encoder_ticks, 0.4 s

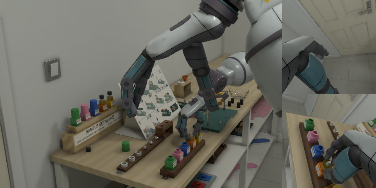R joints 80 92 -60 128 70 -47 25, 573 -403 87, 0 0 -100, 95 32 -1, 19, tips 20 39 153, 35 82 154, 9 75 153. L joints 117 55 -35 99 70 -112 29, 698 397 518, 0 0 -100, -100 0 0, 119, tips 21 14 152, 30 -130 154, 6 -130 154. Torso joints 396. Base. Camera 730 994 733, 4 -95 -31, -100 -3 -3
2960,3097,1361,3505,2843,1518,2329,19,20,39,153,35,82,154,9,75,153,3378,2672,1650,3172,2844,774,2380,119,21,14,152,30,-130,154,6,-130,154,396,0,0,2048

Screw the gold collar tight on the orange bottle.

2951,3040,1378,3581,2579,1255,2865,4,26,61,146,32,69,151,8,67,150,3378,2672,1649,3170,2843,775,2380,119,21,14,152,30,-130,154,6,-130,154,396,0,0,2048
